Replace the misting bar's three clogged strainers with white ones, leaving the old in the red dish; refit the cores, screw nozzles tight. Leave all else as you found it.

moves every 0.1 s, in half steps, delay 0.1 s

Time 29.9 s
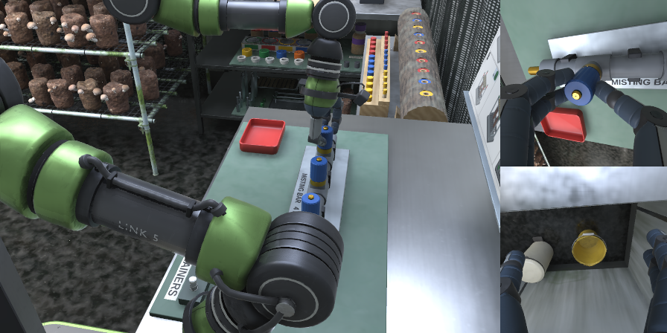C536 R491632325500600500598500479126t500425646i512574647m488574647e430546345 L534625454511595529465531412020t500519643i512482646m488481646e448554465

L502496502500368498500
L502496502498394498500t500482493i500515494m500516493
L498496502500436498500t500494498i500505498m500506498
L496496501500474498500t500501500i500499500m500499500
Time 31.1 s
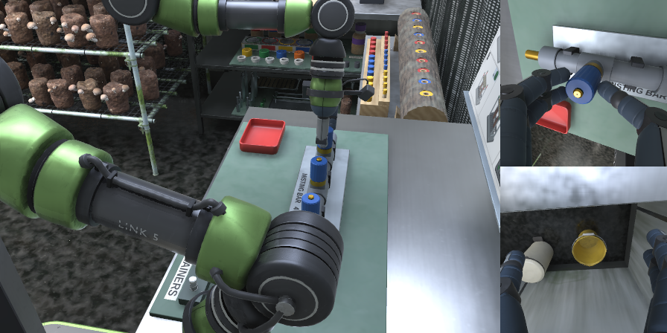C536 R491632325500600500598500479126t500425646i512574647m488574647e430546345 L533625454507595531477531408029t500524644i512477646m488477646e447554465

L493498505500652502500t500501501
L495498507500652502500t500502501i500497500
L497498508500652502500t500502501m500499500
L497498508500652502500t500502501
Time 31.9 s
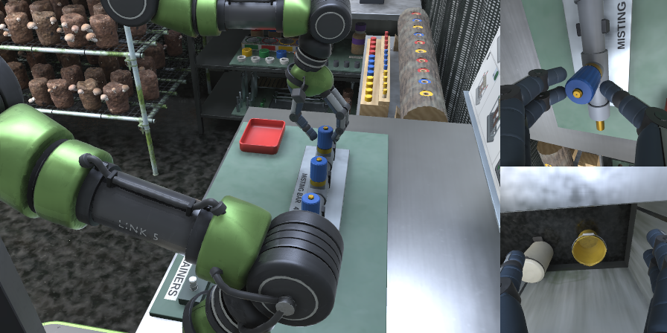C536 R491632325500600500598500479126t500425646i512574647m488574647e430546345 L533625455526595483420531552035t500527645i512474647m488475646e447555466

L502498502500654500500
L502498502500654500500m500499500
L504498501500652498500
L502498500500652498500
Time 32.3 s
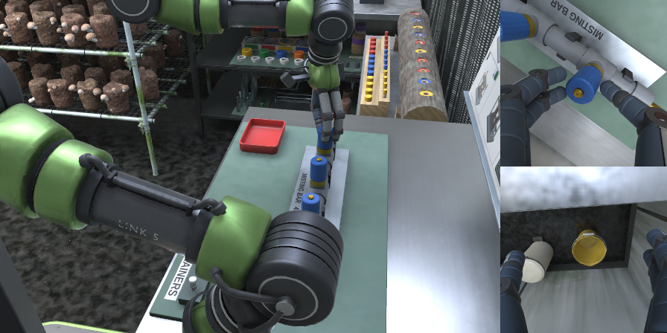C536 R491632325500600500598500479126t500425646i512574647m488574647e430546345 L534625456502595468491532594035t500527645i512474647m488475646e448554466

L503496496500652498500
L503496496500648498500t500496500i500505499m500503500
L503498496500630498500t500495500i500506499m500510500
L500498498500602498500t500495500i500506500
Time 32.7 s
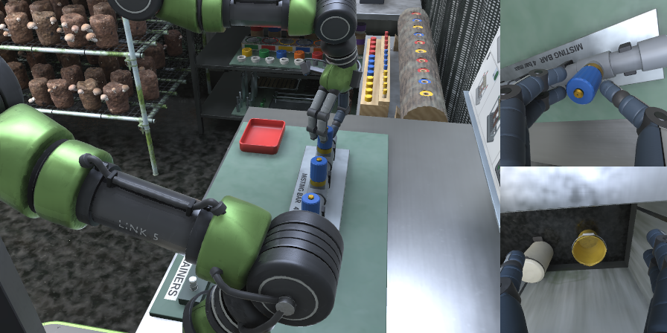C536 R491632325500600500598500479126t500425646i512574647m488574647e430546345 L534625455477595478568532566034t500526645i512474647m488474646e450552466

L498498500500564498500t500495500i500504500m500504500
Lt500499500i500500501
Lt500489496i500509497m500507497
Lt500479491i500517494m500516494
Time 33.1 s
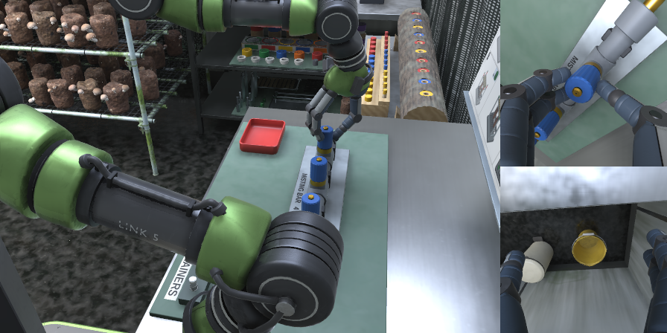C536 R491632325500600500598500479126t500425646i512574647m488574647e430546345 L535625455470595491591531528026t500522646i512478647m488480647e450552466

Lt500472486i500523490m500522491
Lt500474487
L495496503500486500500t500478490i500519492m500518493
L493496505500460500500t500482493i500516494m500515495
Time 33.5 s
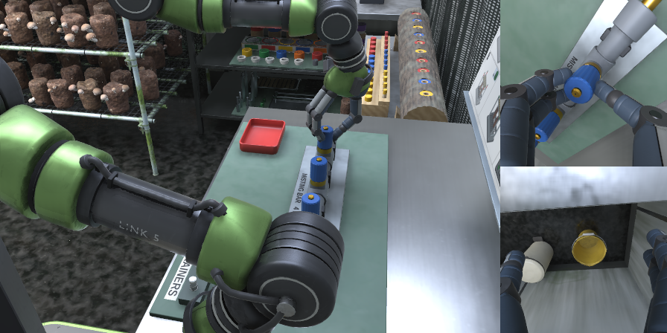C536 R491632325500600500598500479126t500425646i512574647m488574647e430546345 L535625455471595491591531528020t500519644i512480646m488482646e450552466

L493496507500422500500t500484494i500514495m500513495
L491496507500388502500t500486495m500512496
L489496506500362502500t500486495i500513495m500511496
L487496506502350502500t500487496i500512496m500510497
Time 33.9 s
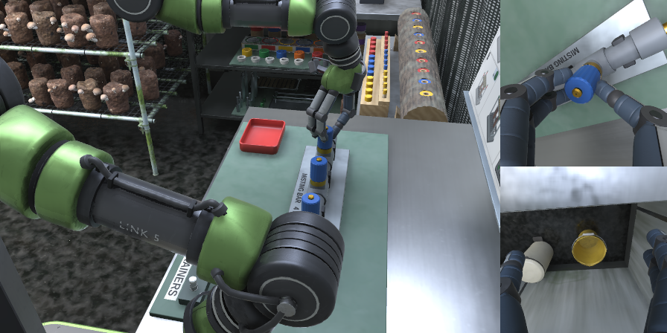C536 R491632325500600500598500479126t500425646i512574647m488574647e429546345 L535625455476595481575531558021t500520644i512480646m488482646e449553466

L487498504502346500500t500487496i500511496
L486498502502346502500
L486498500502346502500t500488496i500510497m500509497
L486498498500348502500
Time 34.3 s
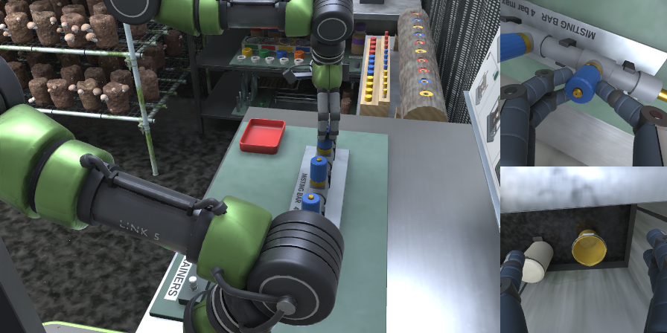C536 R491632325500600500598500479126t500425646i512574647m488574647e429546345 L534625456503595469492531595022t500520645i512480646m488482646e448554466

L487498496500348502500
L489498494500348502500
L491496492500348502500
L493496491500348502500
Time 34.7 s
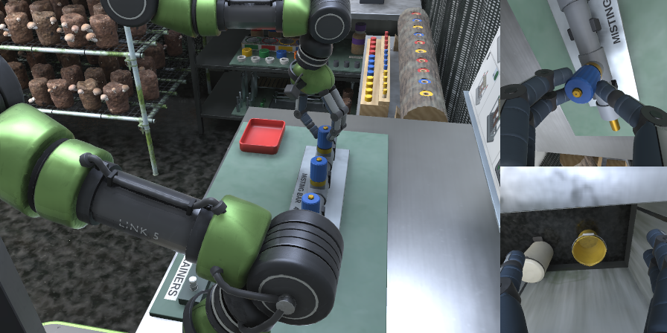C536 R491632325500600500598500479126t500425646i512574647m488574647e430546345 L533625456526595483421531553022t500520645i512480646m488482646e447555466

L495496491500348500500
L498496489498348500500
L500498490498348500500
L501498492498346500500
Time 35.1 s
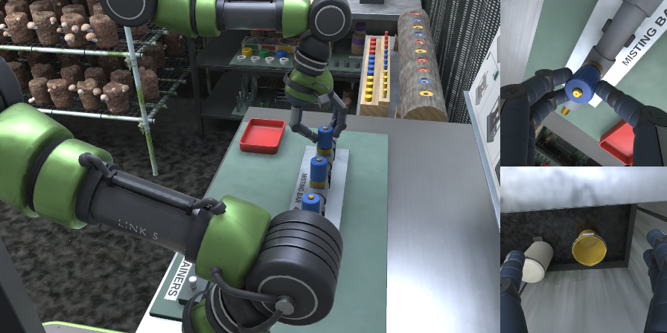C536 R491632325500600500598500479126t500425646i512574647m488574647e430546345 L533625455530595510409531472022t500520645i512480646m488482646e447555466

L503498492498346500500
L505496495500346500500
L507496497500348498500
L506498499500348498500
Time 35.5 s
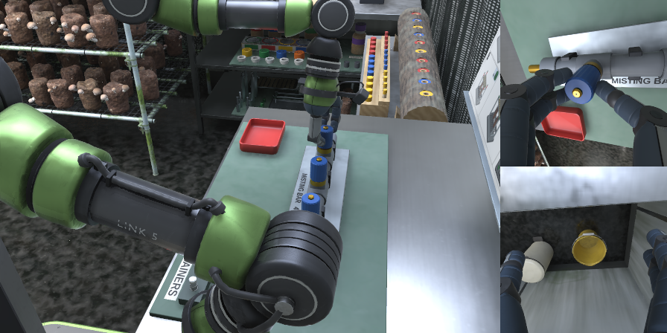C536 R491632325500600500598500479126t500425646i512574647m488574647e430546345 L533625454510595529466531411022t500520645i512480646m488482646e448554465

L506498499500360498500
L506498501498382498500t500491498i500509497m500507498
L504498503500416498500t500496499i500505499m500504499
Lt500501500i500501500m500501500
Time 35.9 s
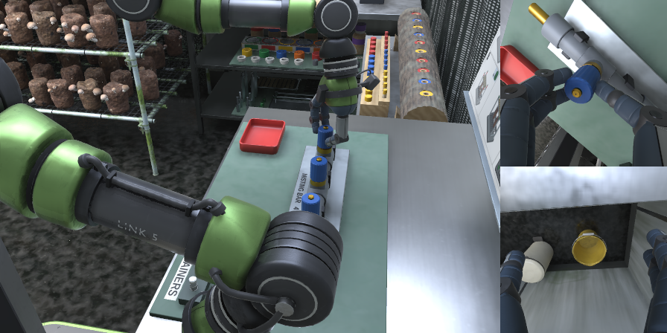C536 R491632325500600500598500479126t500425646i512574647m488574647e430546345 L534625454488595529533531411022t500520644i512480646m488482646e449553465

L498498502500498498500t500502500i500499500m500499500
L496498501500536498500t500503500i500498500m500498500
L494498501500576500500t500503500i500496500m500497500
L492498501502612500500t500503500
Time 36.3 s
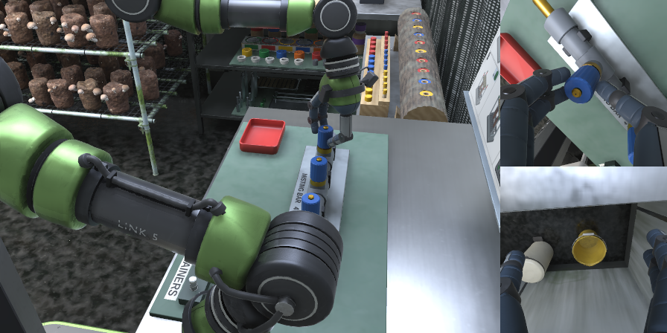C536 R491632325500600500598500479126t500425646i512574647m488574647e430546345 L534625454487595528540531414027t500523645i512477647m488479647e449553465

L488498500500638500500m500498499
L487498502500650500500m500497499
L487498502500652502500t500501501m500497500
L489498504500652502500
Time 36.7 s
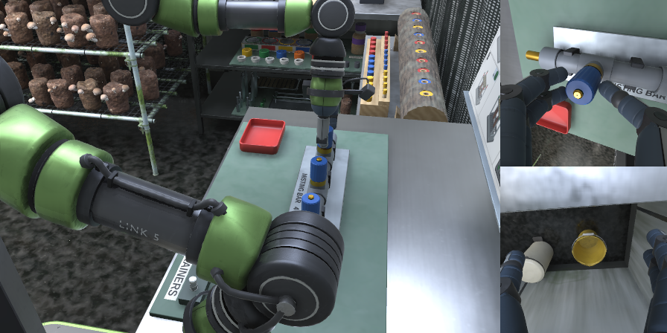C536 R491632325500600500598500479126t500425646i512574647m488574647e430546345 L534625454511595529467532411032t500525645i512475647m488477646e448554465

L491500505500652502500t500501501i500499500m500498501
L493500507500652502500t500501500
L495498507500652502500m500499500
L497498508500652502500
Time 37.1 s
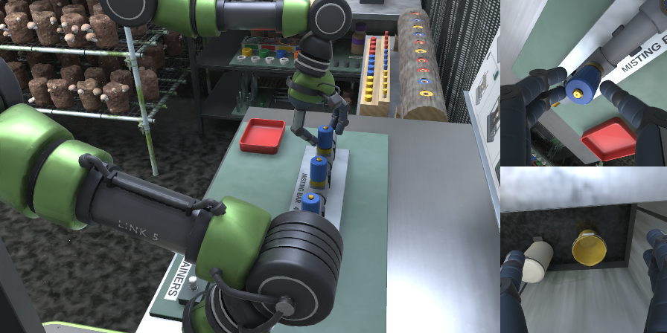C536 R491632325500600500598500479126t500425646i512574647m488574647e430546345 L533625455530595510410531470035t500527646i512474647m488474647e447555466

L497496506500652502500
L499498506500652500500
L499498506500652500500
L501498506500652500500
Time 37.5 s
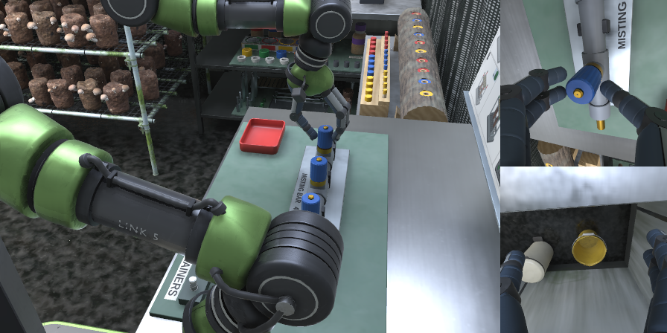C536 R491632325500600500598500479126t500425646i512574647m488574647e430546345 L534625455526595483420531552036t500527646i512474647m488474647e447555466

L501498504500652500500
L502498502500652500500
L502498500502654500500
L502498498502654500500
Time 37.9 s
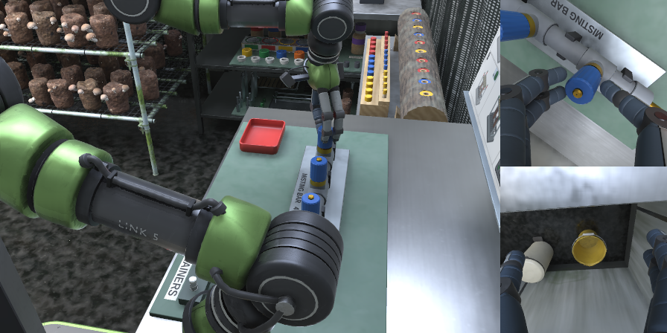C536 R491632325500600500598500479126t500425646i512574647m488574647e430546345 L534625456503595468490532594036t500527646i512474647m488474647e448554466

L503498496500652498500
L503498496500652498500
L502496498500640498500t500495500i500506500m500505500
L500496498500618498500
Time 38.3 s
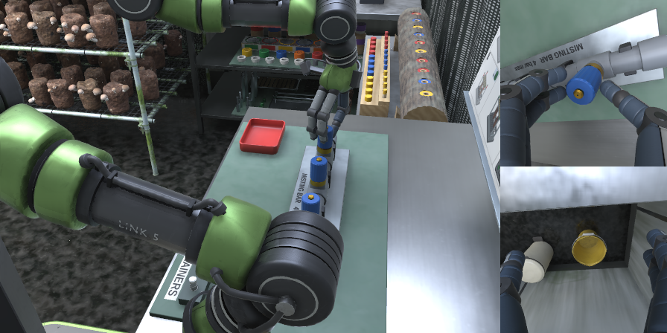C536 R491632325500600500598500479126t500425646i512574647m488574647e430546345 L534625455477595478568532566036t500527646i512474647m488474647e449553466

L500498500500582498500t500495500i500506500m500505500
L498498500500546498500t500495500i500506500m500505500
Lt500501500m500505500
Lt500496498i500505498m500503499
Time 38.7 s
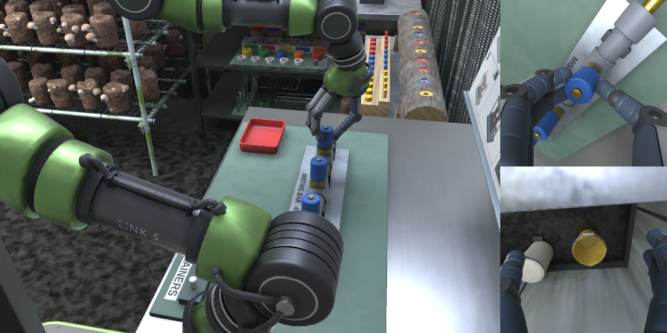C536 R491632325500600500598500479126t500425646i512574647m488574647e430546345 L535625455471595491591531528025t500522646i512480647m488480647e450552466

Lt500490497i500508497m500506498
Lt500486495i500510496m500508497
L498498502500496500500
L495498503500472500500t500487495i500511496m500509497
L493498503500442500500t500488496
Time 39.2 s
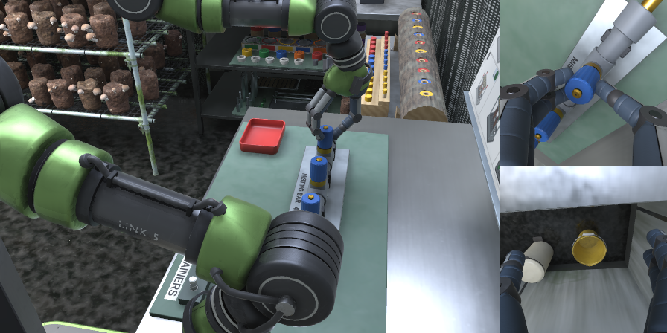C536 R491632325500600500598500479126t500425646i512574647m488574647e430546345 L535625455471595491591531528022t500520645i512481647m488481646e449553466

L493496505500404500500
L491496505500376502500
L489496504500356500500
L489498504500350500500
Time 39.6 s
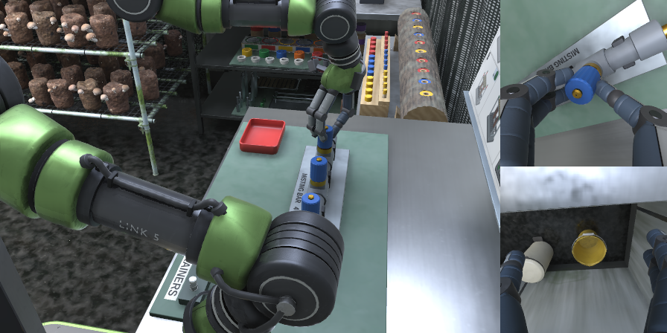C536 R491632325500600500598500479126t500425646i512574647m488574647e430546345 L534625455478595478569531566022t500520645i512481647m488481646e449553466

L487498502500348500500
L488496500500348502500
L488496498500348502500
L490498496500348502500
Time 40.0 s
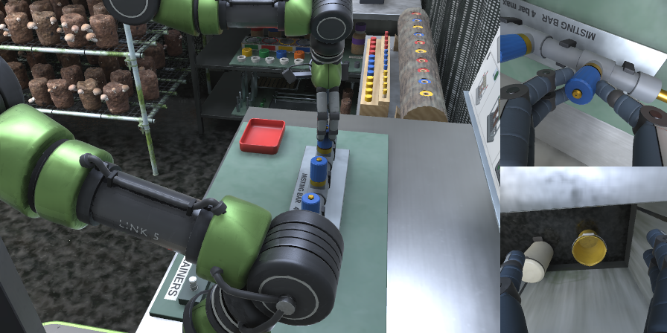C536 R491632325500600500598500479126t500425646i512574647m488574647e430546345 L534625456503595469492532595022t500520645i512481647m488481646e447555466

L491498494500348502500
L491496492500348502500
L493496493500348502500
L495496493500348500500
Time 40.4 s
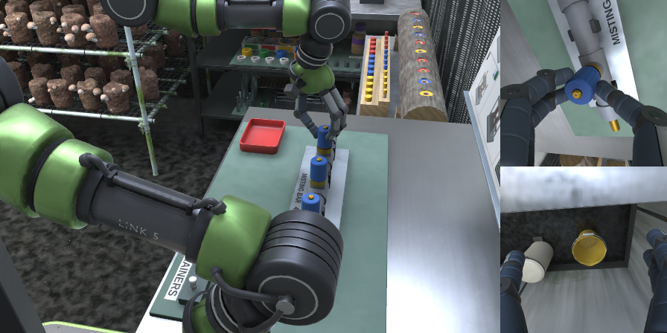C536 R491632325500600500598500479126t500425646i512574647m488574647e430546345 L533625455526595483421531553022t500520645i512481647m488481646e447555466

L497496491500348500500
L499496492500348500500
L501496494500346500500
L503496494500346500500
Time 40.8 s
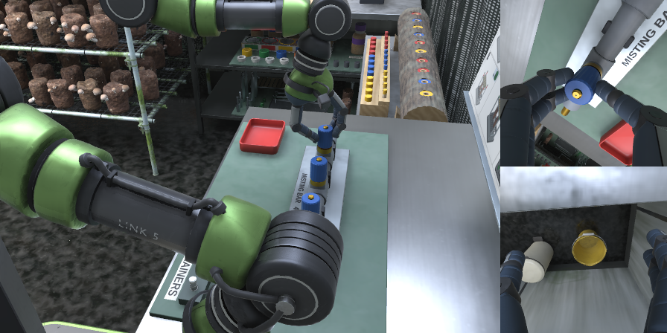C536 R491632325500600500598500479126t500425646i512574647m488574647e430546345 L533625455530595510409531472022t500520645i512481647m488481646e447555465

L503498496500346500500
L505498497498348500500
L504496499498348498500
L504496501500352498500
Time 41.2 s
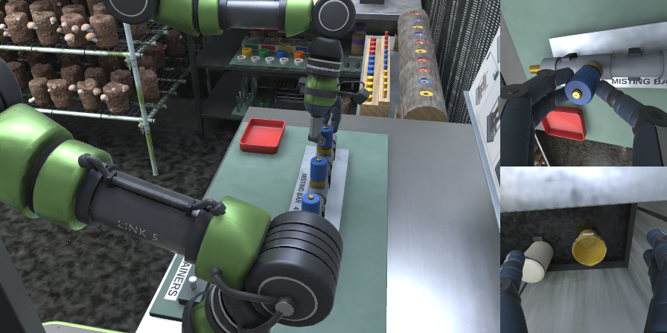C536 R491632325500600500598500479126t500425646i512574647m488574647e430546345 L534624454510595529466531411022t500520645i512481647m488481646e448554465

L504498501500370498500
L502498502500396498500t500491497i500508497m500507497
L500496502500436498500t500497499i500503499m500503499
L498498502500474498500t500501500i500499500m500499500
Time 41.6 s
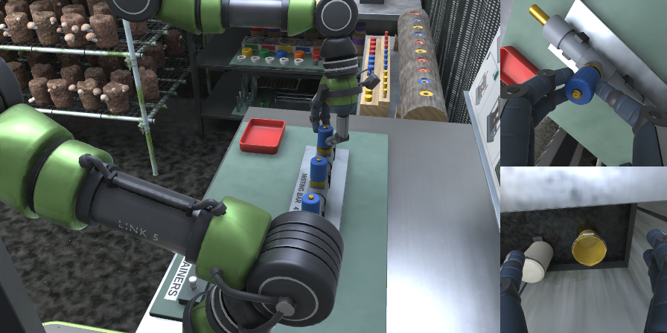C536 R491632325500600500598500479126t500425646i512574647m488574647e430546345 L534624454487595528539531413022t500520645i512481647m488481646e449553465

L496498499500518500500t500502500i500498500m500498500
L494498499500556500500t500503500i500497500m500497500
L490498498500596500500t500504500i500496500m500496500
L490498500500626500500t500505500i500495500m500495500
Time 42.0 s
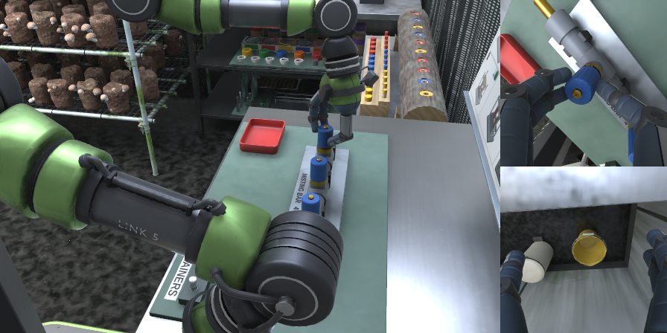C536 R491632325500600500598500479126t500425646i512574647m488574647e430546345 L534624454487595528539531413027t500523645i512479647m488479646e449553465

L488498500500644500500
L489498502500650500500t500502501m500498500
L489498502500652502500
L491498505500652502500
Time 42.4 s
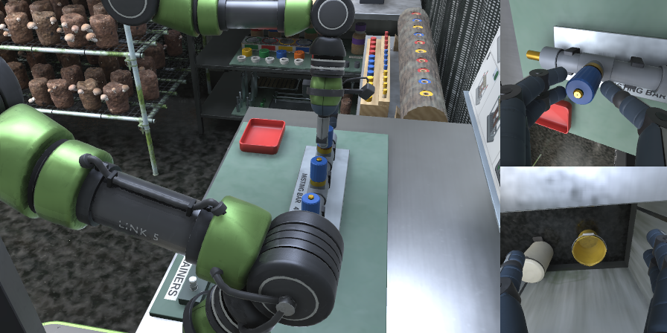C536 R491632325500600500598500479126t500425646i512574647m488574647e430546345 L534624454511595530467532411036t500527645i512474647m488474647e447555465

L493498505500652502500
L493498507500652502500
L495498507500652502500
L497498508500652502500
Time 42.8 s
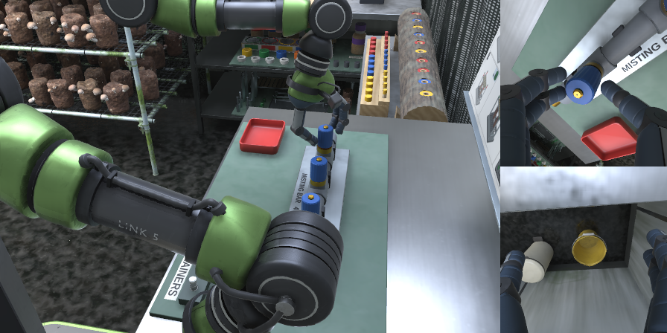C536 R491632325500600500598500479126t500425646i512574647m488574647e430546345 L533624455530595510410532471036t500527646i512474647m488474647e447555466

L499498506500652502500
L499498506500652500500
L499498506500652500500
L501498504500652500500
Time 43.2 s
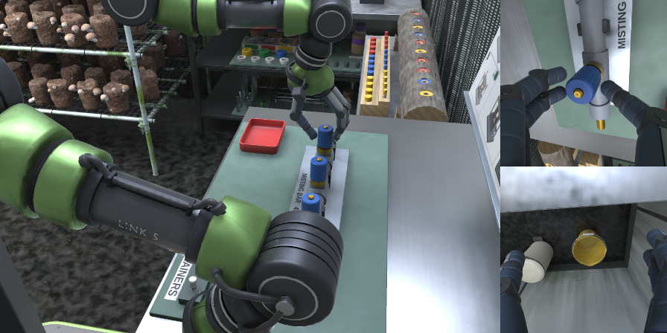C536 R491632325500600500598500479126t500425646i512574647m488574647e430546345 L534624455526595483420531552036t500527646i512474647m488474647e447555466

L504498503500652500500
L504498501500652500500
L502498500502652500500
L502498500502654498500
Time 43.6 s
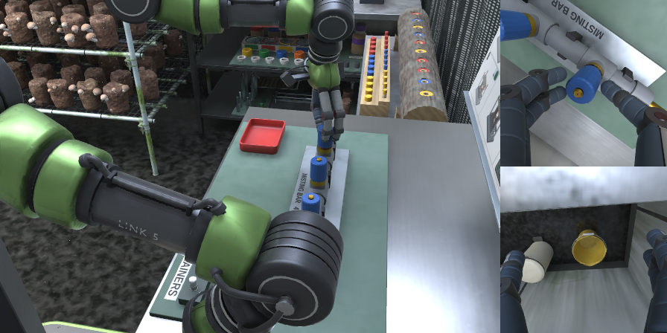C536 R491632325500600500598500479126t500425646i512574647m488574647e430546345 L534624456503595468490532594036t500527646i512474647m488474647e448554466

L502498498500654498500
L503496496500648498500t500495500i500505500m500504500
L501496496500628498500t500494500i500506500m500505500
L500498498500602498500t500494500
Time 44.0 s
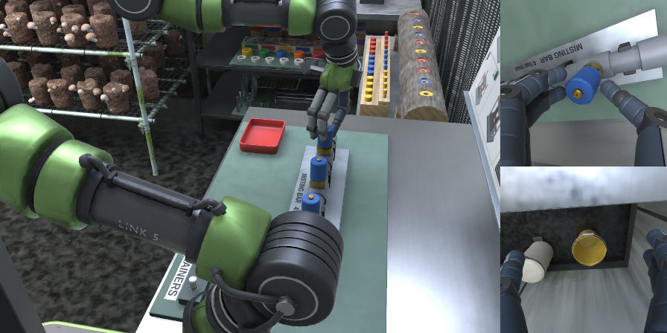C536 R491632325500600500598500479126t500425646i512574647m488574647e430546345 L534625455480595476561532573036t500527646i512474647m488474647e449553466

L498498500500564498500t500494500i500506500m500505500
Lt500499500i500505500m500505500
L496498499500510500500t500498499i500502499m500501500
Lt500493497i500505498m500503499
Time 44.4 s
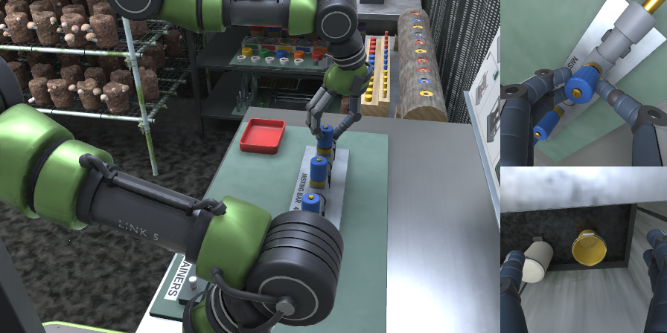C536 R491632325500600500598500479126t500425646i512574647m488574647e430546345 L535624455471595491591531528025t500522646i512479647m488479647e449553466

Lt500487495i500508496m500506497
Lt500485495i500511497m500509497
L496498501500486500500
L493496503500460500500t500488496i500510497
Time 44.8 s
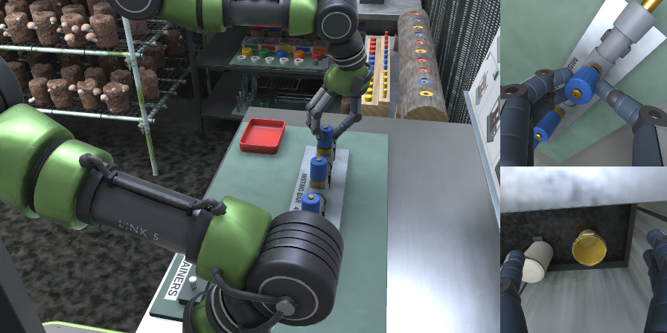C536 R491632325500600500598500479126t500425646i512574647m488574647e430546345 L535625455470595491591531528023t500520645i512480647m488480646e450552466

R494496501 L491496505500422500500
L491496505500388500500
L489496504500364500500
L489496504500352500500
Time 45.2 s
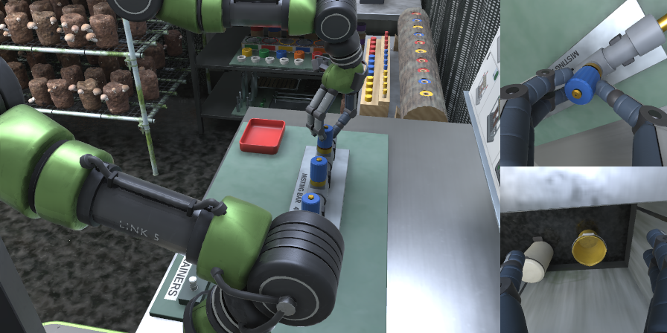C536 R491632325500600500598500479126t500425646i512574647m488574647e429546345 L535624456475595481575531558022t500520645i512481647m488481646e449553466

L487496502500346500500
L488496500500346500500
L488496498502346502500
L489496496500348502500
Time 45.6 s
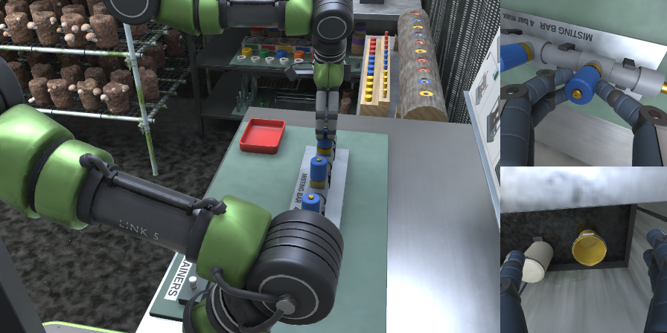C536 R491632325500600500598500479126t500425646i512574647m488574647e429546345 L534624456496595469514531594022t500520645i512481647m488481646e447555466

L490496496500348502500
L491496494500348502500
L493496493500348502500
L495496493500348502500
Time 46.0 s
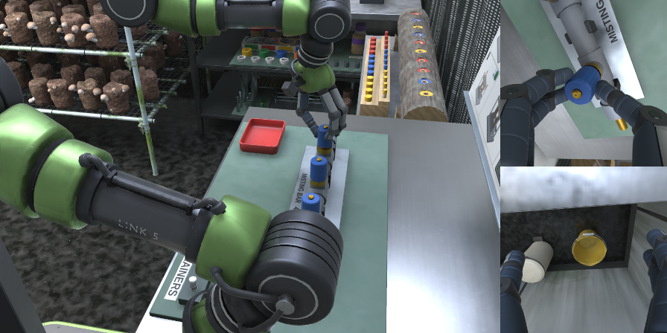C536 R491632325500600500598500479126t500425646i512574647m488574647e430546345 L533624456524595480428531562022t500520645i512481647m488481646e446555466

L497496491500348500500
L497496491500346500500
L499496492500346500500
L501496494498346500500
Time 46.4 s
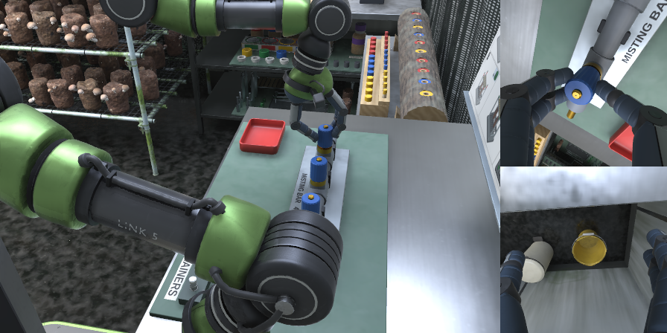C536 R491632325500600500598500479126t500425646i512574647m488574647e430546345 L533624455531595503405531493022t500520645i512481647m488481646e447555465

L503496494498348500500
L503496496498348500500
L504496499500348500500
L504496501500348498500
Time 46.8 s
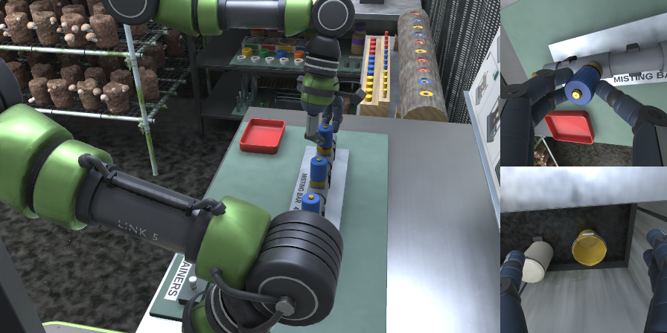C536 R491632325500600500598500479126t500425646i512574647m488574647e430546345 L533624454514595528456531416022t500520645i512481647m488481646e448554465

L504496501500360498500
L502494502500382498500
L500490502500416498500
L498486502500454500500
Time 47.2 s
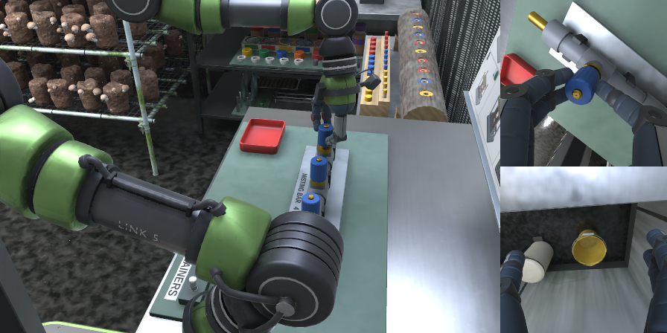C536 R491632325500600500598500479126t500425646i512574647m488574647e429546345 L534624454489595529532531411022t500520645i512481647m488481646e449553465

L496486501
L496490501500496500500
hold
hold
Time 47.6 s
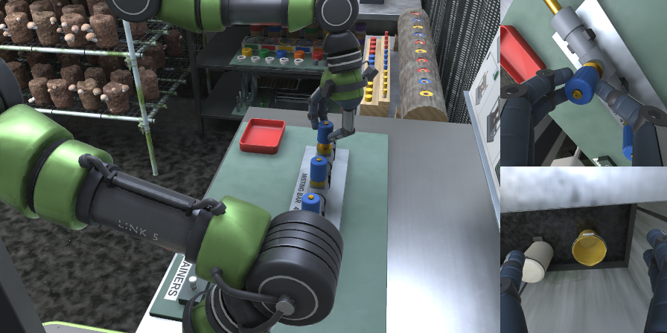C536 R491632325500600500598500479126t500425646i512574647m488574647e430546345 L534622454483595526550531419022t500520645i512481647m488481646e449553465

hold
L496496499497500495500
L494494499495500493500
L494488501495500493500
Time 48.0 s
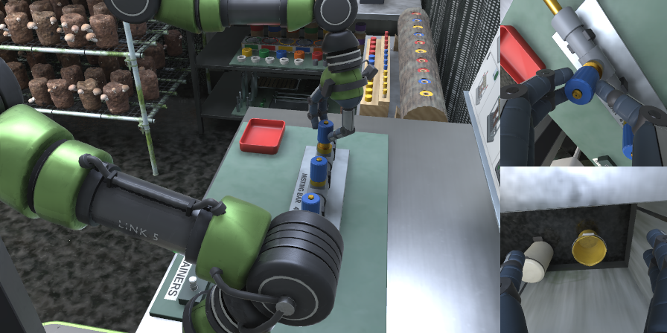C536 R491632325500600500598500479126t500425646i512574647m488574647e430546345 L534622454484595526550530419022t500520645i512481647m488481646e448554465

L494482501497500495500
L498472502
L496470499
L496470499
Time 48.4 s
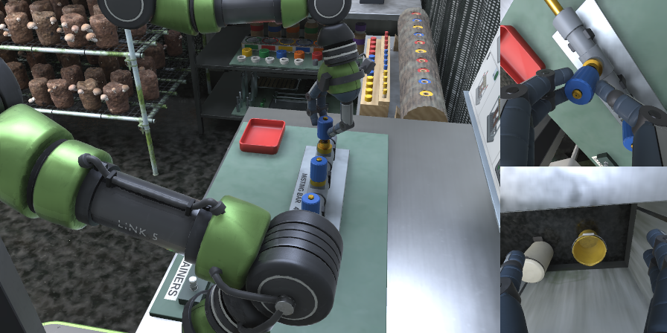C536 R491632325500600500598500479126t500425646i512574647m488574647e430546345 L534619454487596524551527418022t500520645i512481647m488481646e446556466

L489474496
L468478486
L443482476
L415488463
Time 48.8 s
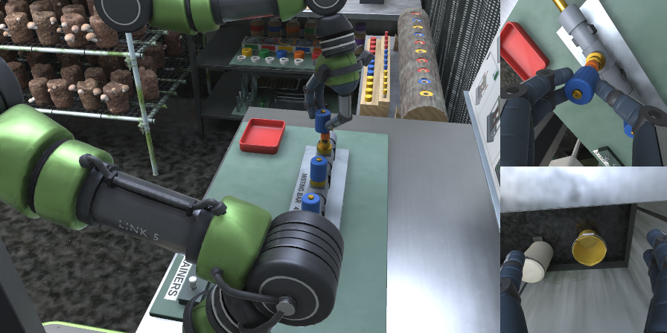C536 R491632325500600500598500479126t500425646i512574647m488574647e430546345 L532615453487596524551527418022t500520645i512481647m488481646e444558466

L395494453
L383506447t500489497m500508497
L385520447
L402546456
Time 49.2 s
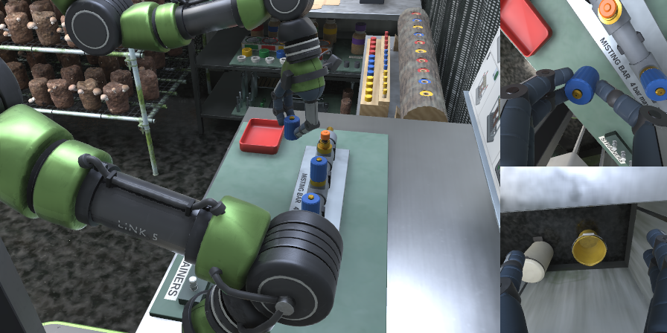C536 R491632325500600500598500479126t500425646i512574647m488574647e430546345 L514614445488596524551527418022t500520645i512481646m488481646e430567464

L425570467
L453598480
L475612492
L490608498
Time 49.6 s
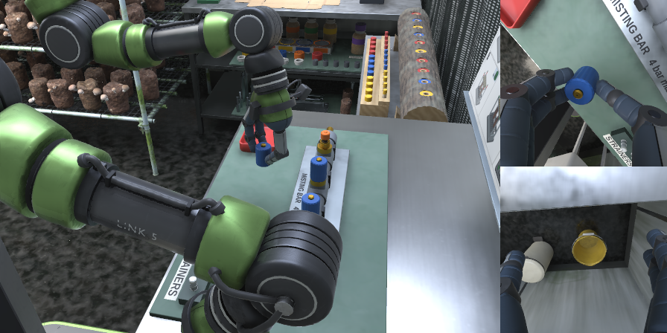C536 R491632325500600500598500479126t500425646i512574647m488574647e430546345 L502627439487596524551527418022t500520646i512481646m488481646e418573464

L496592501
L498564502
L496540501t500491497i500507498m500506498
L496520501t500497499i500502499m500502499
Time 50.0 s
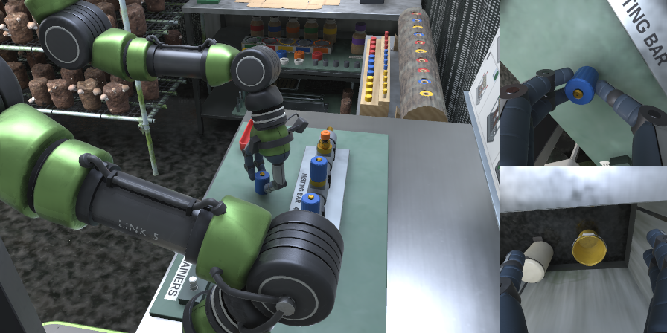C536 R491632325500600500598500479126t500425646i512574647m488574647e430546345 L502642439487596524551528419022t500520646i512481646m488481646e417573464

Lt500501500i500499500m500499500
Lt500502500i500498500m500498500
Lt500503500i500497500m500497500
Lt500504500i500496500m500496500
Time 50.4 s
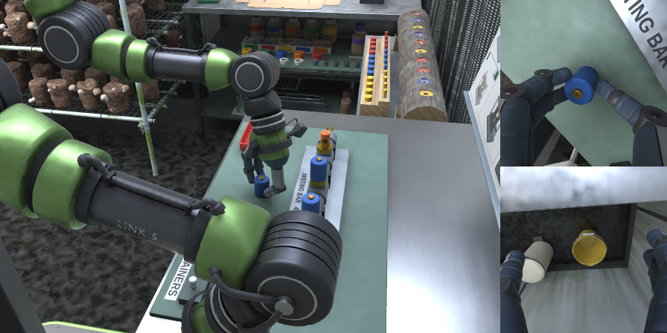C536 R491632325500600500598500479126t500425646i512574647m488574647e430546345 L501644439487596524551527418026t500522646i512479647m488479646e417573464

L500498500t500506500i500494500m500494500
Li500496500m500496501
hold
Lt500501500
